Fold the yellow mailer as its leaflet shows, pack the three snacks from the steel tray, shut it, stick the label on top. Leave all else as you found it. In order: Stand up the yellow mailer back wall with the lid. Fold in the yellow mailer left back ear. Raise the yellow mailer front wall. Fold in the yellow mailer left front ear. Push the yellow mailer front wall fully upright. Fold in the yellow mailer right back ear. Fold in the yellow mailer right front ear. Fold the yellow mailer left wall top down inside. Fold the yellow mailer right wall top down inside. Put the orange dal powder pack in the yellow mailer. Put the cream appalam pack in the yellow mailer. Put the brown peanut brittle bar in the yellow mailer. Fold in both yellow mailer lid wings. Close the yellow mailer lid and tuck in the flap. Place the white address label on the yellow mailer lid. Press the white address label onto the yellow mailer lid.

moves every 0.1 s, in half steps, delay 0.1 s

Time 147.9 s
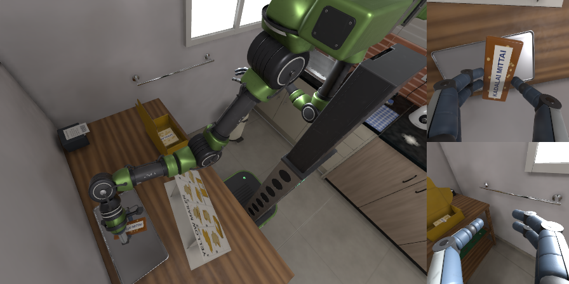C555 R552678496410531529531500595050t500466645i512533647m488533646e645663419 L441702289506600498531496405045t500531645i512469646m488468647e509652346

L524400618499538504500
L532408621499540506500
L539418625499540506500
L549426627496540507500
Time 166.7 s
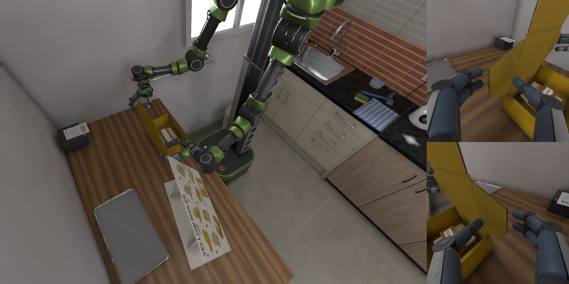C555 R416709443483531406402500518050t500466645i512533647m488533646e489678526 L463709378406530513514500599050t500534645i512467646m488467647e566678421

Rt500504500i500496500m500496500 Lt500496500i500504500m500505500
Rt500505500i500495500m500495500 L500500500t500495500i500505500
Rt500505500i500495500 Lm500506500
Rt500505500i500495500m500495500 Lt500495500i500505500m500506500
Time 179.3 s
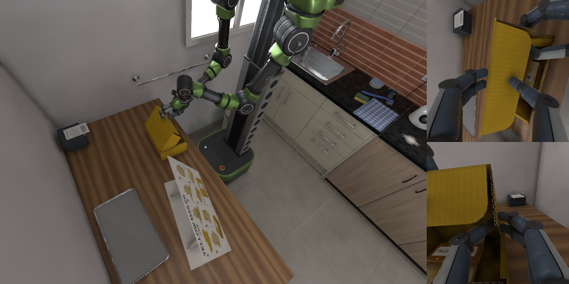C555 R442720445417500444444500583000t500492645i512507645m488508644e533684548 L457702426435575484562564546035t500527645i512476646m488475646e561681443

L496508495500504500500m500507499
Li500506499
hold
L500504500
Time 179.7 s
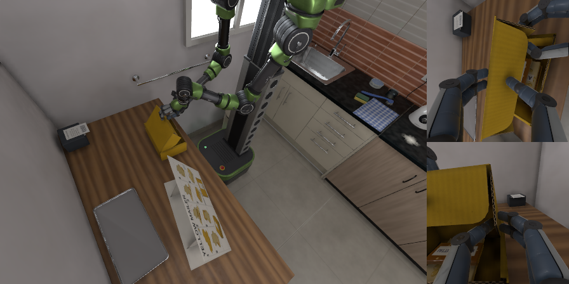C555 R442720446417500444444500583000t500491645i512507646m488508644e533684548 L457702426435574485563564545028t500522644i512477646m488477646e561681443

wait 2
Rt500504498i500496498m500498499
Rt500499500i500499500m500499500
Rt500498500i500502500m500502500
R502498499t500497500i500503500m500503500
Rt500497500i500504500m500504500
Rt500491500i500510500m500509501 Lt500494499i500506499m500506499
Rt500490500i500511500m500511502
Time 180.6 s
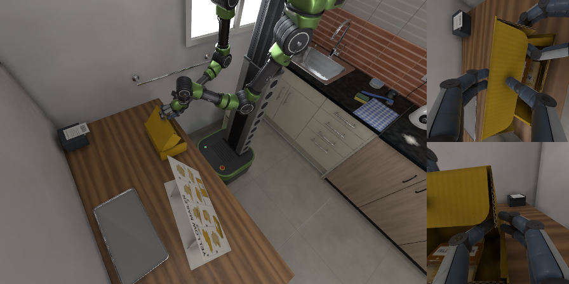C555 R442720445417500444444500583005t500488645i512509646m488511644e533684548 L457703426435575485563564545027t500522644i512478646m488478646e561681443

Rm500508502
Lt500497499i500504499m500504499
Rt500498500 Lt500499500i500502500m500502500
Ri500501500m500501501 Lt500501500i500501500m500501500
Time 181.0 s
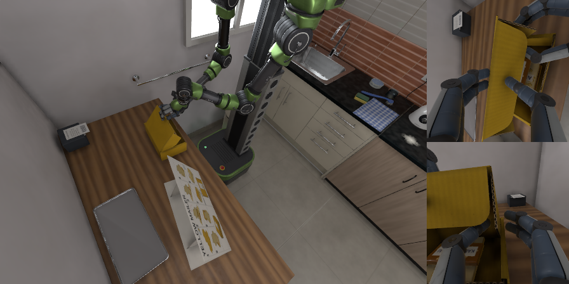C555 R442720445417500444444500583024t500479645i512520646m488520646e533684548 L457703426435575485563564545024t500521644i512479646m488479646e560681443

R501498502
Lt500502501i500500501m500500501
Lt500503501
R517498512
R547498534
R569496560507498499500 Li500500499m500500499
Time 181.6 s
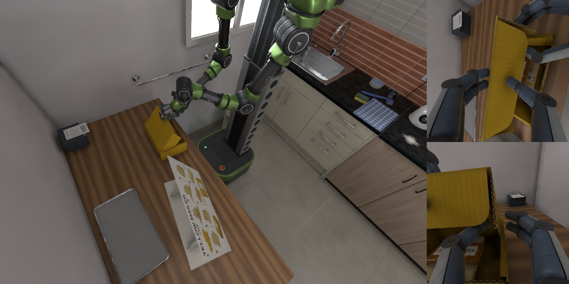C555 R443720446417501444444500583026t500478645i512521646m488521647e533684549 L457703426435575485563563545028t500523645i512478647m488478647e560681443

R574492579523498500500
R554484580537496499500 Lt500501501
R525480569544498499500 Lt500500501i500501500m500501500
R503478556549498498500 Lt500497499i500503499m500503499
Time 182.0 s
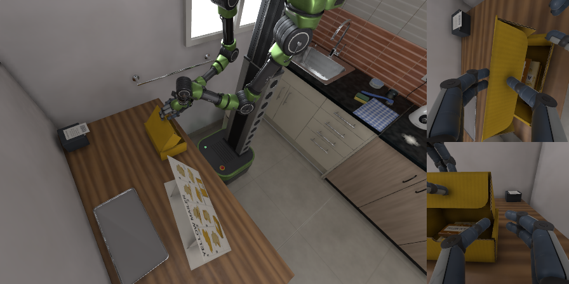C555 R455719459418509443443489581026t500478645i512521646m488521647e545680560 L457703426435575485563564545029t500524645i512478646m488477646e560681443

R492482549549498498500 Lt500495499i500505499m500505499
R479478552557494502500 L504508502496500508500m500504499
R461472561570486509500 L516520508489500519500t500496499i500504499
R437466566577478521500 L528534516482500529500t500497499
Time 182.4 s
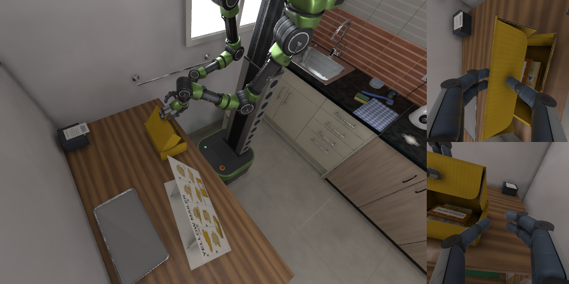C555 R453715467420525446440466572026t500478645i512521646m488521647e553677562 L457703426434573484562565544027t500523645i512479646m488478646e561681443

R417464562573468532500 L533542520479500534500t500499500i500502500m500502500
R402464550563458539500 L532546518477500536500m500501500
R395464541557450542500 L528548516477500536500
R412472530544456534500 L523540513482500529500i500502499
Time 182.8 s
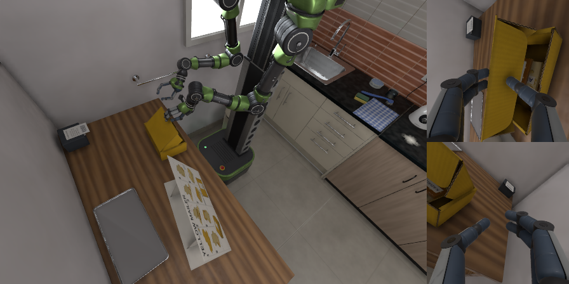C555 R439709477425533443440430539026t500478645i512521646m488521647e552680551 L461710429421557476548580535028t500523645i512478647m488477647e577684447

R445484517527472519500 L515526509489500519500t500500501i500501500
R478492504512488509500 Lm500501500
Lt500501500
R502498499
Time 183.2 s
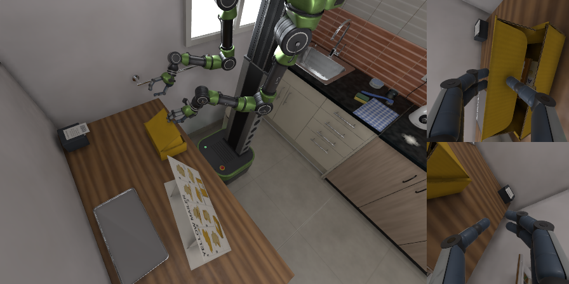C555 R430707480431534437444419517026t500478645i512521646m488521647e541683543 L463713430416547473539587530029t500523645i512477647m488477647e588685449

hold
hold
L507518502491500512500
L512534506484500522500
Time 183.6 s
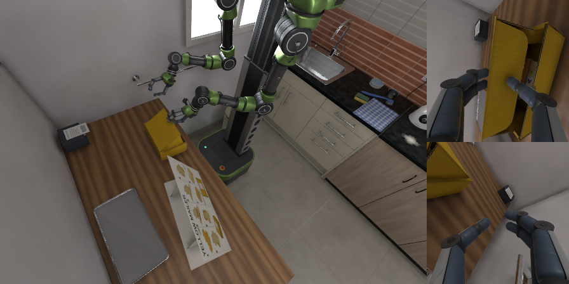C555 R430707480430534437444419517026t500478645i512521646m488521647e541683543 L463713430416547473539587530030t500524645i512477647m488477647e588685449

L517550509479500532500t500499500i500503499m500503499
L517550509479500534500t500498500
L513536507t500497500i500504499m500504499
L508518504493502513500t500496499
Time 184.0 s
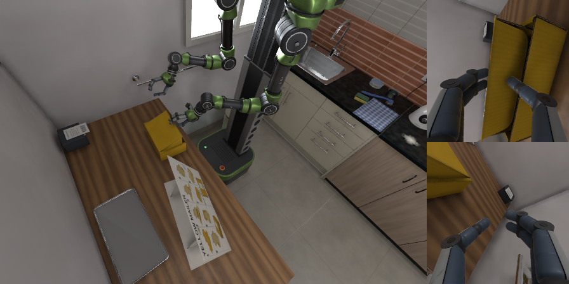C555 R430707480430534437444419517026t500478645i512521646m488521647e541683543 L465721431410529468524595520030t500524645i512477647m488476647e596685449

L504506502t500498500
Lt500501500i500504499m500504499
L503502500498500501500t500502501i500503499m500503499
Lt500503501
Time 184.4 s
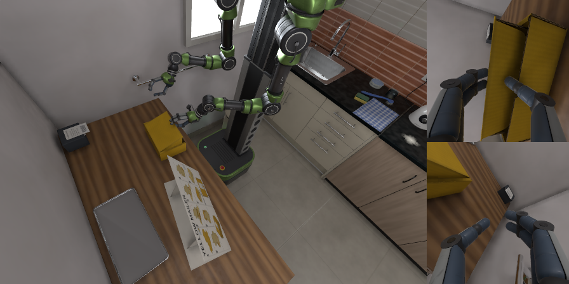C555 R430707480430534437444419517026t500478645i512521646m488521647e541683543 L466722431408525469521596518027t500520644i512477647m488476647e599684449

Lm500502499
L503502500502500496500t500503501i500502499
R499498498 L504498499512502476500t500505501i500500499m500500499
R498498497 L506494501523504454500t500507501i500497500m500498500
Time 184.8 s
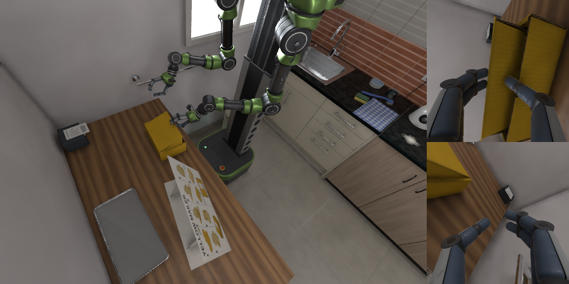C555 R430707480430534437444419517026t500478645i512521646m488521647e541683543 L466722432409526469522596518027t500521644i512476647m488476647e599685449

L507492502533506439500t500509501i500495500m500496500
R499500498 L508494504539506432500t500508501i500495500m500496500
L507498502541506433500t500507501m500497500
L505506504539504437500t500506501i500499500
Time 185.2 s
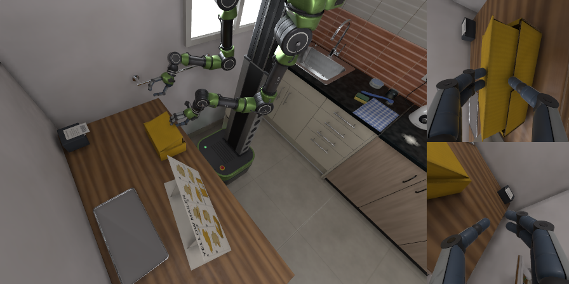C555 R429707480430534437444419517026t500478645i512521646m488521647e540683543 L467721432423560479552578534040t500528645i512471647m488470647e588685449

L505516504534502446500t500502500
L508528504525500458500t500499500
L508538504516500472500
R503498500 L507542502511500484500m500502500
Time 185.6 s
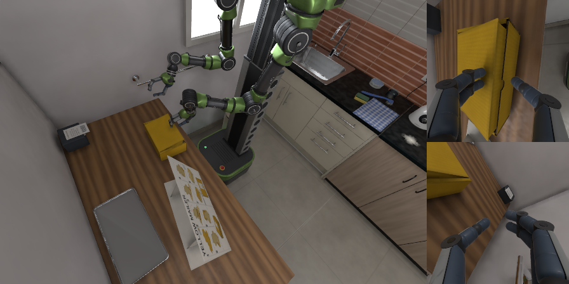C555 R429707480430534437444419517026t500478645i512521646m488521647e540683543 L468725433444583493572552545044t500531646i512471647m488469647e572683446

L504532502m500503499
L506512501m500504499
L514470495505498504500m500505499
L523436484512496509500
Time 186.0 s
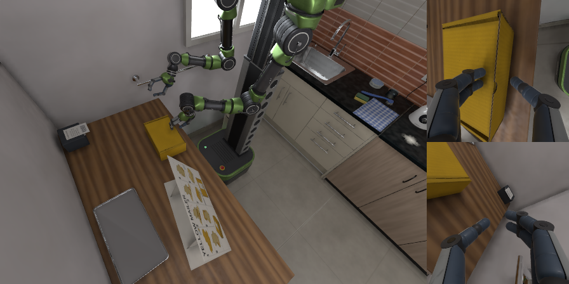C555 R429707480430534437444419517026t500478645i512521646m488521647e540683543 L469730433448585496574548547044t500530646i512471647m488468647e569683445

L523424452525490519500
L521438416536486527500m500500501
L516456389545482536500
L513464379549482538500
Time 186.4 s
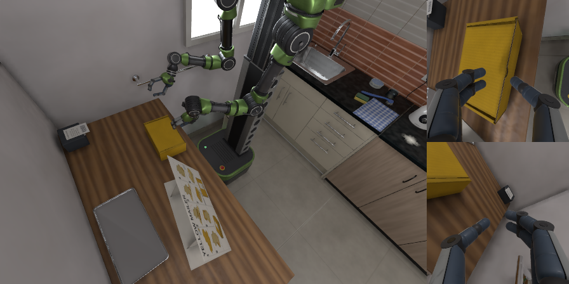C555 R429707480430534437444419517026t500478645i512521646m488521647e540683543 L472719425439579505566547558041t500530646i512471647m488472647e573684443

L514466378551480539500m500499500
L512466385547480537500
L510476419532486528500
L507486459
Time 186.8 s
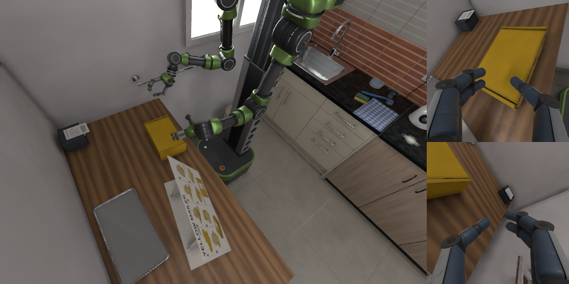C555 R429707479430534437444419517026t500478645i512521646m488521647e540683543 L474713404422560518548540578042t500530646i512471647m488471647e574683437

hold
hold
hold
hold
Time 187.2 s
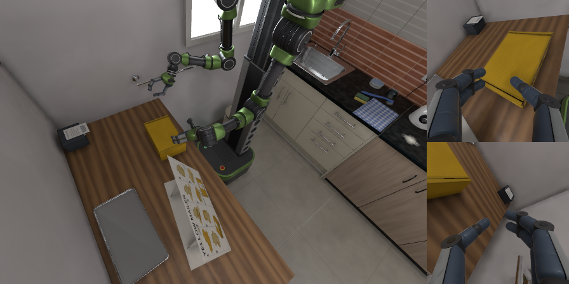C555 R429707479430534437444419517026t500478645i512521646m488521647e540683543 L474711401419555519545539580042t500530646i512471647m488471647e574683435

hold
B504500500
B514500499
B528500498
B540500497
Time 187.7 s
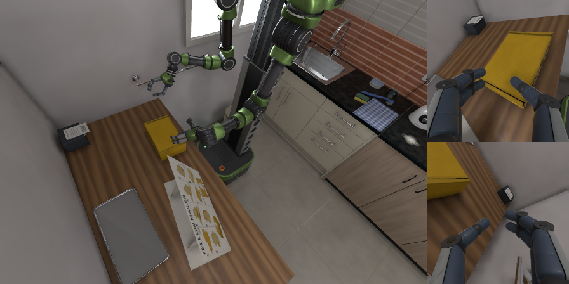C555 R428706479430534437445419517026t500478645i512521646m488521647e539683542 L473711401419555519545539580042t500530646i512471647m488471647e572683434

B546499497
B545499498
B537500498
B522500499
